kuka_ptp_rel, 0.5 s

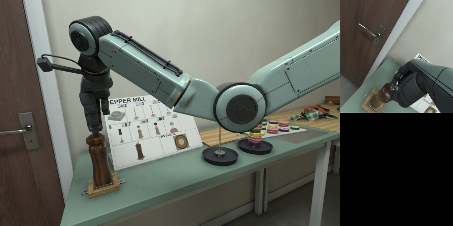R joints -18 55 70 -32 -102 46, 809 135 202, 1 0 -100, 76 -65 0, 12, tips 20 40 148, 31 75 150, 8 67 148, -13 52 68. Torso joints 589. Base. Camera 404 489 325, 40 -90 -19, -92 -39 -6

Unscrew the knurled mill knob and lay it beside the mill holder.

PTP_REL {A1 8.25, A2 -4.39, A3 9.62, A4 29.09, A5 7.27, A6 -42.37}
GRIP(0.0)
